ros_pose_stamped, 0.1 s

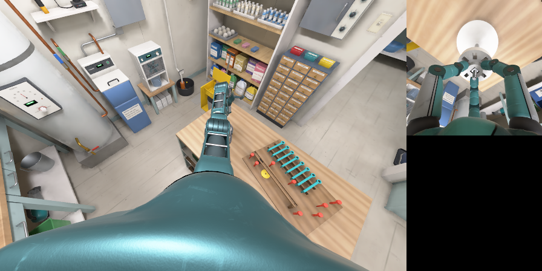R 718 -42 1028, 6 -2 -100, -90 43 -6, 29, tips 0 -22 152, 20 12 152, -20 12 152. Base. Head 8 58. Camera 97 10 1693, 52 7 -85, 14 -99 0
pose: {position: {x: 0.7179, y: -0.0420, z: 1.0277}, orientation: {x: -0.535, y: 0.844, z: -0.024, w: 0.018}}
gripper: {position: 0.0294}
thumb: {thumb_x: 0.0000, thumb_y: -0.0218, thumb_z: 0.1524}
index: {index_x: 0.0204, index_y: 0.0118, index_z: 0.1518}
middle: {middle_x: -0.0205, middle_y: 0.0118, middle_z: 0.1523}
base: {forward: 0.0000, left: 0.0000, turn_left: 0.000}
head: {pan: 0.137, tilt: 1.014}

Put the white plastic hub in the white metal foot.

pose: {position: {x: 0.7183, y: -0.0426, z: 1.0265}, orientation: {x: -0.535, y: 0.844, z: -0.024, w: 0.018}}
gripper: {position: 0.0327}
thumb: {thumb_x: 0.0000, thumb_y: -0.0243, thumb_z: 0.1524}
index: {index_x: 0.0224, index_y: 0.0128, index_z: 0.1518}
middle: {middle_x: -0.0219, middle_y: 0.0128, middle_z: 0.1523}
